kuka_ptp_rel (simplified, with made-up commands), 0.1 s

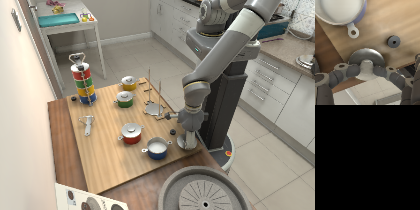R joints -94 58 -41 114 56 43 101, 303 408 41, 0 0 -100, -27 -96 0, 25, tips 0 -27 158, 30 111 168, 0 21 160, -30 107 171. Torso joints 855. Base. Camera 569 918 701, -19 -74 -64, -97 24 1

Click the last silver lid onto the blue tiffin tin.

PTP_REL {A1 -0.35, A2 -0.67, A3 -0.49, A4 0.38, A5 -0.70, A6 0.33, A7 0.26}
GRIP(9.8)
SET_index({index_x 0.0, index_y -4.4, index_z 2.1})
